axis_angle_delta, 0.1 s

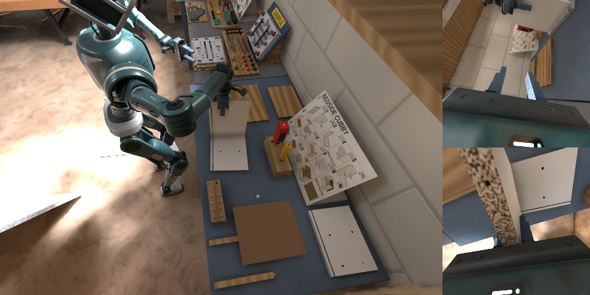R 379 -306 1010, 0 0 -100, -37 -93 0, 16. L 382 109 1031, 47 -88 1, 1 0 -100, 42. Base. Camera 115 -883 1712, 22 49 -85, 92 -40 1

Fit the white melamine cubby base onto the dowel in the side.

right position: -0.1 -0.1 -0.1; rotation: -0.71 0.71 0.00 0.5; gripper: 3.4
left position: 0.0 0.0 0.0
base: 0.0 0.0 0.0
